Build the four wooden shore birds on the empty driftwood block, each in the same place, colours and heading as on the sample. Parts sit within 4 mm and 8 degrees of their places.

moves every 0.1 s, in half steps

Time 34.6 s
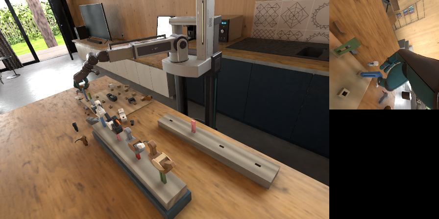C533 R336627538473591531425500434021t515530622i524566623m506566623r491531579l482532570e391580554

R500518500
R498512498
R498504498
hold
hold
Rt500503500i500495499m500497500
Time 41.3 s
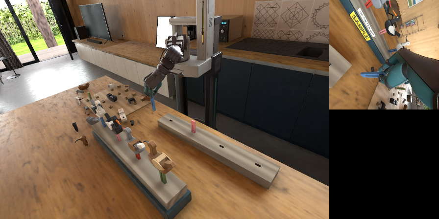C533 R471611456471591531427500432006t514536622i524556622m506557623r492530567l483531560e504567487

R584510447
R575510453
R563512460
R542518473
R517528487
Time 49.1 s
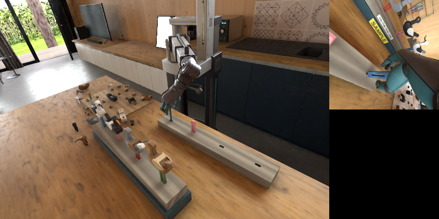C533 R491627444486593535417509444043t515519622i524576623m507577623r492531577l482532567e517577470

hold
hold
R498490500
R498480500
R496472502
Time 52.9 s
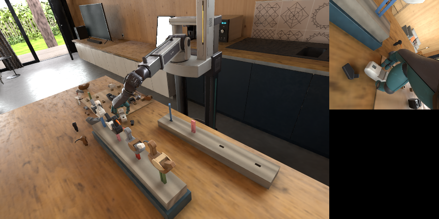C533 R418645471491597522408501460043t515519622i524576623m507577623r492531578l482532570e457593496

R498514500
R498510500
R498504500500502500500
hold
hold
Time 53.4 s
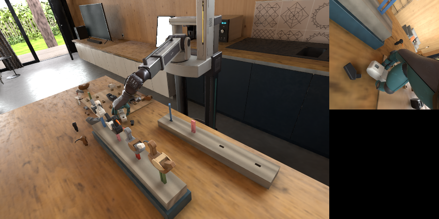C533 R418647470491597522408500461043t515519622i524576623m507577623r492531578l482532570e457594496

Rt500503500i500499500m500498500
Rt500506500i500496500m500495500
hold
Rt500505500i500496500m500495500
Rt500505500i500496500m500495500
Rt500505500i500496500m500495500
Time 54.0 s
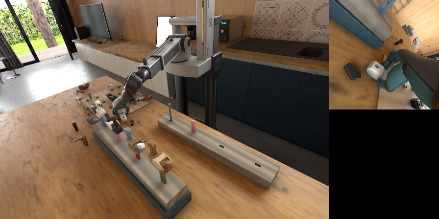C533 R418647470491597522408500461030t515526622i524571623m507570623r492531578l482532570e457594496

Rt500505499i500496500m500495500
Rt500500499i500496500m500500499
Rt500504499i499500500m500498499
Rt501510497i500499499m500496498r500499497l500500499
Rt501515496i500497499m499493498r500499496l501499496
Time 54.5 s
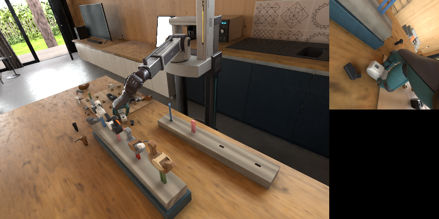C533 R418647470491597522408500461027t515527622i523569623m507569623r492531578l482532570e457594496

Ri500494499r500499496l502499496
Rt501512497r500499496l502500496
Ri499494499m500492498r500499496l501500496
Rr500499496l501499496
Rm500493498r500499496l501499496
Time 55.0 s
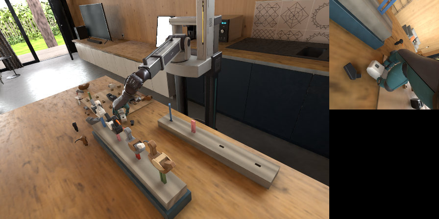C533 R418647470491597522408500461026t515528622i524569623m506568623r492530572l484531563e457594496

Rr500499496l501500496
R498498502
R498490502t500512496r500499496l500500498
R498480500
R498468500i500496499m500494498r500500496l500500498
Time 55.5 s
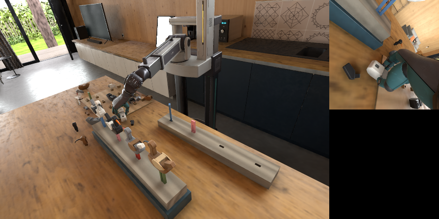C533 R418645471491597522408500461026t515528622i523568623m506568623r492528568l484530558e457593496

R498460500
R498474500t500511497r500500497
Rr500500497
hold
Rr500501498
R502496500
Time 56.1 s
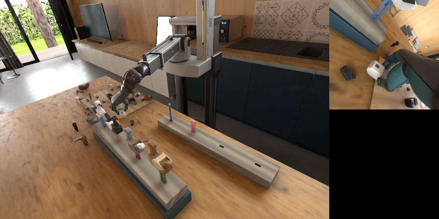C533 R418639470491597522408500461026t515528622i524569622m507568623r492528564l484531556e457588496

R520488493498496500500
R541478487496492498500
R563470480494490498500
R578464473494488498500
R586458470492488495500
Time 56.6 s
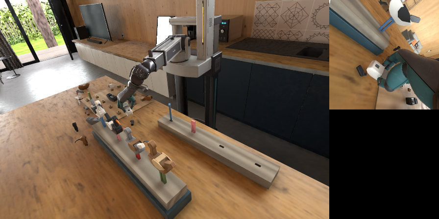C533 R432633466490598518411500454026t515528622i524569622m507568623r492529564l484531556e468583496

R586458472492488495500
R588456472494486496500
R588456470494486494500
R588456470492486493500
R586458470492486493500
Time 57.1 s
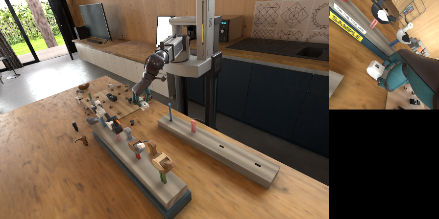C533 R457621457492599510418499443026t515528622i524569622m507568623r492529564l484531556e486573496

R586458470494486494500
R586458470494486496500
R586464470494486496500
R584472471494486494500t501510497
R572486475494488494500
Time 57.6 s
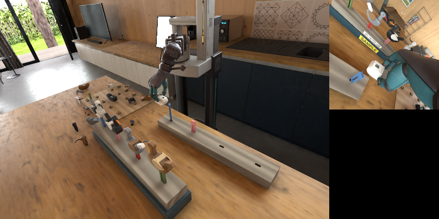C533 R481611449495600504426499433026t515528622i524569622m507568623r492529564l484531556e503564493

R557498480494492494500
R533516488496496496500
R508528495
R498520498
hold
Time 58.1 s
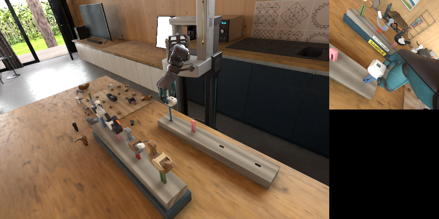C533 R490614446497600501429499430026t515528622i524569622m507568623r492529564l484531556e509567492

R496504500
hold
R496504502
R494512500500498500500
R494518500
R494522500
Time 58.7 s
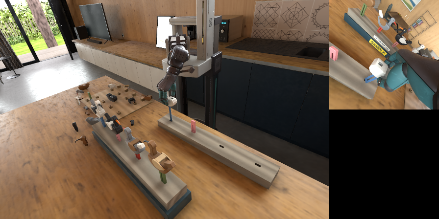C533 R490616446497600501429499429026t515528622i524569622m507568623r492529564l484531556e508568492

R496520500
R496512500
hold
R496506500
hold
R496506500500500502500
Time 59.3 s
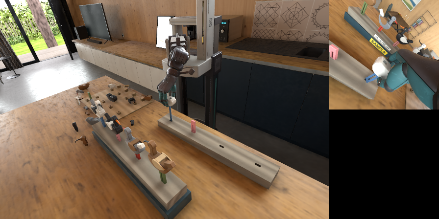C533 R490618446497600501429499429026t515527622i524569622m507568623r492529564l484531556e508570492

R496506500502500506500
R498508500501500510500
R500510500501498516500t502511497
R500512500501498520500
R500514500501498520500
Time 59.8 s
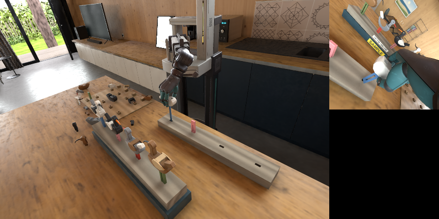C533 R490618446483599502431490428026t516527622i524569622m507568623r492529565l484531556e513572492

R500516500501498518500
R498518500501500514500
R496516500501500508500t499510498
R496510500
Rt498510498
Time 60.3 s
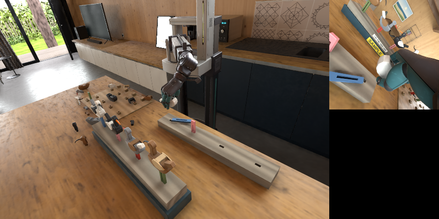C533 R490622446475597502433484428023t517529622i524566622m507566622r492529565l484531556e517578492

hold
hold
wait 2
R494500500
hold
hold
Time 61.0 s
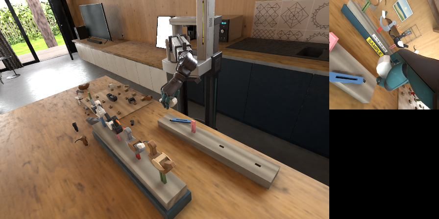C533 R490622446475597502433484428023t517529622i524566622m507567622r492529565l484531556e517578492

Rt497510497
hold
hold
R498500500502502506500
R496500500503506512500
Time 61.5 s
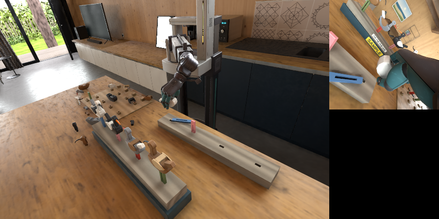C533 R490622446472596503432483428023t516529622i524565622m507567622r492529565l484531556e517578492

R496502500505508516500
R498504500507508520500
R498504500507510522500
R496504498507508520500
R496504498505506514500
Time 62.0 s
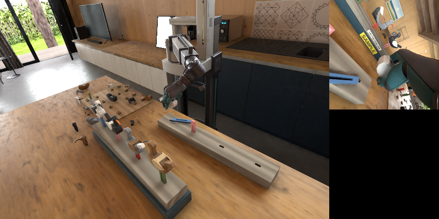C533 R489622446455589511431474432023t516529622i524565622m507567622r492529565l484531556e524583487

R496506500503506510500
R498506500502502506500
R498502500
R498498500500500500500
R496498500
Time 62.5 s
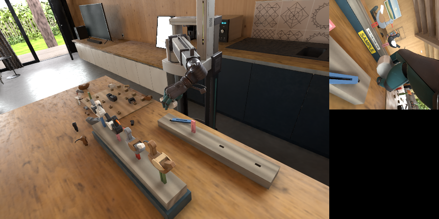C533 R489623446452587513431472433023t516529622i524565622m507567622r492529565l484531556e526585486

hold
R498502500500502500500
R498502500500504498500
R496504500
R496508500t497509497i500500501
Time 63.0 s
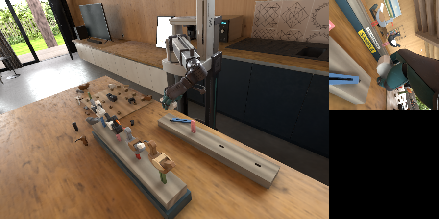C533 R488624446453587514430472435023t516529622i524566622m507567622r492529565l484531556e526585485

R498508500
R498508500
hold
hold
hold
R496504500
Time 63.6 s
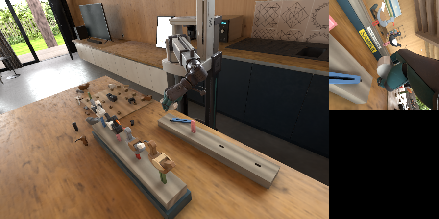C533 R489625446453587514430472435024t515528622i524566623m507567622r492529565l484531556e526587485

R496508500
R498510500
R498510500
hold
hold
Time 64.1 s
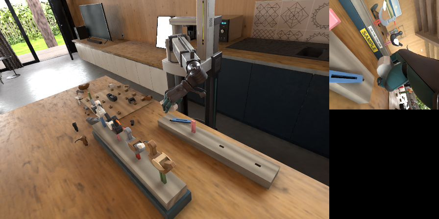C533 R488628446453587514430472435024t515528622i524566623m507567622r492529565l484531556e526589485

hold
Rt499505499m500498500r500500499
Rt501500500i500501500m500501500r499500500
Rt500499500r499500500
Rr500500499
Rt500499500i500501500m500501500r501500500
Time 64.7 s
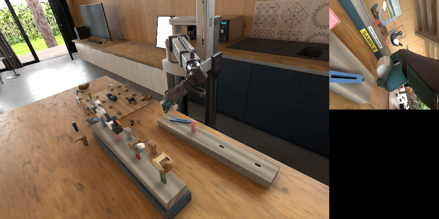C533 R488628446453587514430472435027t515526623i524567623m507568623r492529565l483531556e526589485

Ri500502500
Rt500495499i500505500m500505500l500500501
Rt500491499i500508500m500508500r499501504l499500505
Rt500491499i500507500m500508500r499501506l500499507
Rl499501509
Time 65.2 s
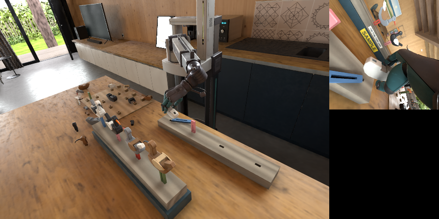C533 R488628446453587514430472435043t515518622i524575623m507576623r492530569l483530560e526589485

Rt500499500m500501500r499500503l500501505
Rt500502500r499501503l500501503
Rr499501503l500501502
Rt500502500r500501503l500501502
R498496500r500501503l500501502
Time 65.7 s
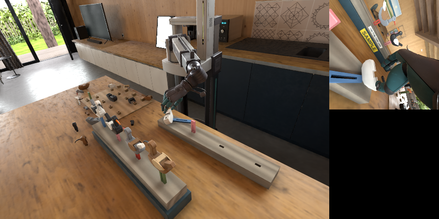C533 R488628446453587514430472435044t515518622i524577623m507577623r491531575l482532566e526589485

R498486500l500501502
R496478500r500500502l500501504
R496470500
R496456502
R496438502l500500501
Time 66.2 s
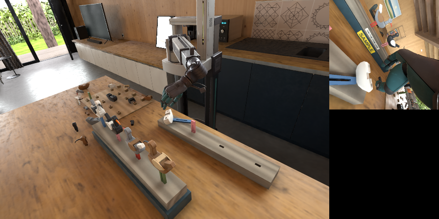C533 R488620446453587514430472435044t515518622i524577623m507577623r491531578l482533570e526582485

R481432513498498498500
R456436533496498494500
R430458552495498490500
R416488557493496486500
R405510548491494483500
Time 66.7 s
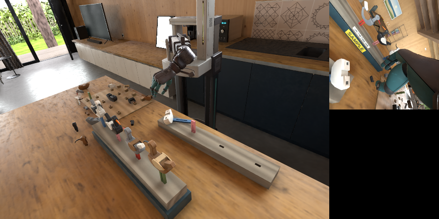C533 R476608455460591509429475434044t515518622i524577623m507577623r491531578l482532570e512570497

R396518527491494483500
R393520513491496483500
R391520511491496483500
R391518515493496486500
R392518523493496487500
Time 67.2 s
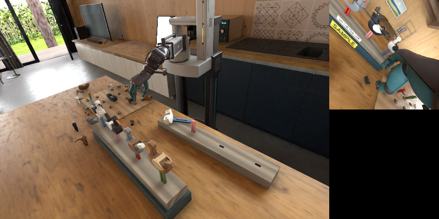C533 R447613461475597500429482432044t515518622i524577623m507577623r491531578l482532570e483571506

R396518529493496487500
R397520537493496487500
R399520545495496488500
R402520554495496488500
R408520560495498490500
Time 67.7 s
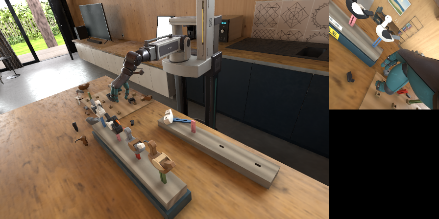C533 R420619471488599494430487430044t515518622i524577623m507577623r491531578l482532570e456574518

R413520566495498490500
R419520571495496488500
R425520575495496488500
R428520583495498488500
R434520586497498488500
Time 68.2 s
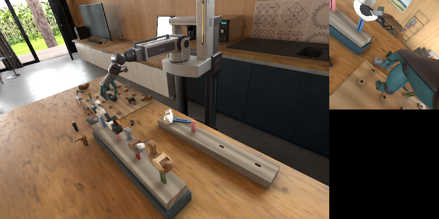C533 R401624489498599489431491428044t515518622i524577623m507577623r491531578l482532570e435578537

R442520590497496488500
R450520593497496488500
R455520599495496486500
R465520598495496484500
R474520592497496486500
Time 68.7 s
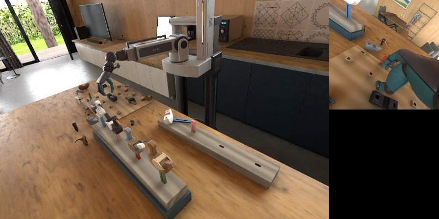C533 R387629518513598483433496426044t515518622i524577623m507577623r491531578l482532570e419582560

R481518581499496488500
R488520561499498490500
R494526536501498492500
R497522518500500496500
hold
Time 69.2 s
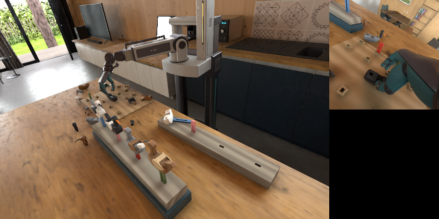C533 R385635532521596481434500425044t515518622i524577623m507577623r491531578l482532570e413587573

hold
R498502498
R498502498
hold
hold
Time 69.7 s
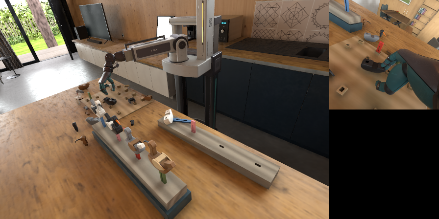C533 R385635532521596481434500425044t515518622i524577623m507577623r491531578l482532570e413587573

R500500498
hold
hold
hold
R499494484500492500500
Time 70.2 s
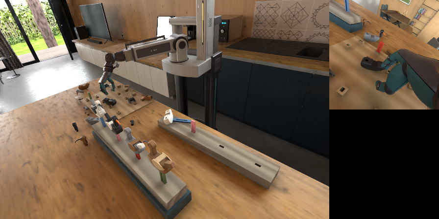C533 R385635532521596482434500425044t515518622i524577623m507577623r491531578l482532570e413587573

R500488468502486500500
R499488458502482500500
R499492452502478500500
R499498452502478502500
R499504458500480502500
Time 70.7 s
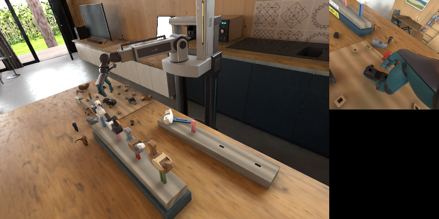C533 R385633520523597488450501413044t515518622i524577623m507577623r491531578l482532570e408585563

R498512470500486500500
R499516482
R501510492500498500500
hold
hold
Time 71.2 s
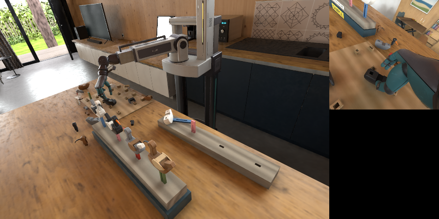C533 R385635517524597489455501411044t515518622i524577623m507577623r491531578l482532570e406587559

R498522502498500500500
R498542502
R498540500
R498530500
R498524500
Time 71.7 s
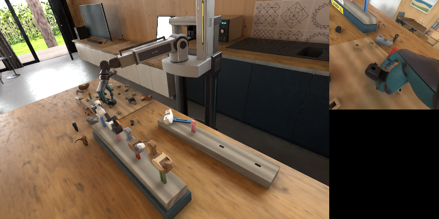C533 R385644517524596488455500411044t515518622i524577623m507577623r491531578l482532570e405593560

R498520498
R500512498
hold
R498500500
hold
Rt500501500i500498500m499499500
Rt500504500i500495500m499495500
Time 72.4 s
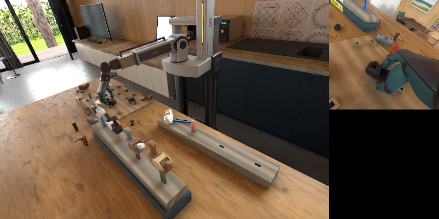C533 R385646517524596488455500411043t515519622i524576623m506576623r491531578l482532570e405596560

Rm500495500
Rt500504500i500495500m500495500
Rt500504500i500495500m500495500
Ri500495500m500495500
Rt500504500i500495500m500495500
